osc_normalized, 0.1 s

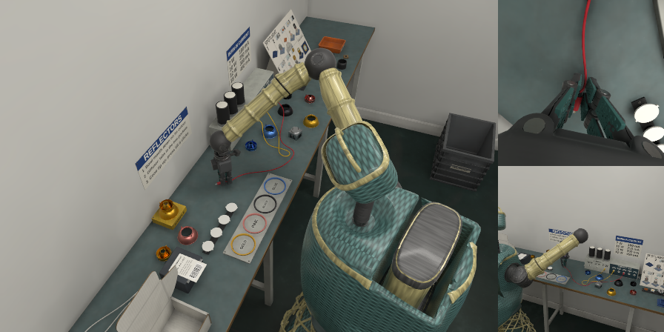R 695 -126 36, 0 0 -100, -83 56 0, 11. Base. Camera -127 686 1322, 44 -53 -72, -79 -61 -5

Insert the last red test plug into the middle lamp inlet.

[0.011, -0.093, 0.129, 0.000, -0.011, -0.083, 0.99, 0.000, 0.000, 0.000]
